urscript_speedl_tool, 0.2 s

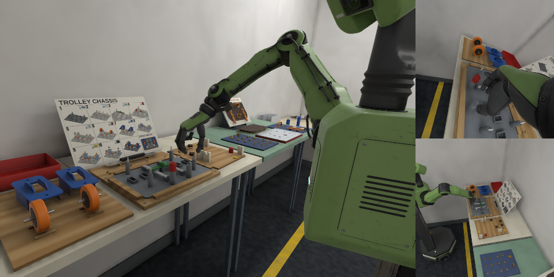R -44 253 776, 0 100 -3, -92 -1 -39, 35, tips 15 21 124, 24 71 125, 7 72 125, -10 40 66. Base. Camera 383, 2 26 97, 100 -6 0

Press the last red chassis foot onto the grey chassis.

speedl(in_tool([-0.002, 0.000, 0.001, 0.00, 0.00, 0.00]), a=5)
rq_move(160)
set_thumb([0.000, 0.000, 0.000])
set_index([0.000, 0.000, 0.000])
set_middle([0.000, 0.000, 0.000])
set_ring([0.000, 0.000, 0.000])
set_base([0.000, 0.000, -0.41])
